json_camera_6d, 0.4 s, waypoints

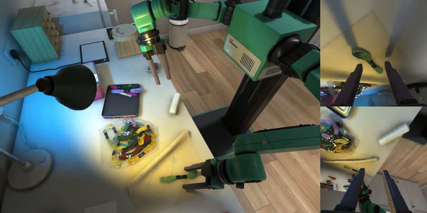R 12 -106 652, 29 86 42, 83 -45 34, 40. L 96 254 606, -61 39 69, -18 77 -61, 50. Camera 659, -2 -62 -78
{"right": {"position": [0.012, -0.106, 0.652], "rotation": [-0.480, -0.251, 0.841, 0.827, -0.449, 0.338], "gripper": 0.040}, "left": {"position": [0.096, 0.254, 0.606], "rotation": [0.769, 0.498, 0.402, -0.184, 0.774, -0.606], "gripper": 0.050}}

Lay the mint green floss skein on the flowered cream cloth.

{"right": {"position": [0.012, -0.107, 0.652], "rotation": [-0.480, -0.250, 0.841, 0.827, -0.447, 0.339], "gripper": 0.040}, "left": {"position": [0.111, 0.212, 0.550], "rotation": [0.837, 0.445, 0.317, -0.183, 0.775, -0.604], "gripper": 0.050}}
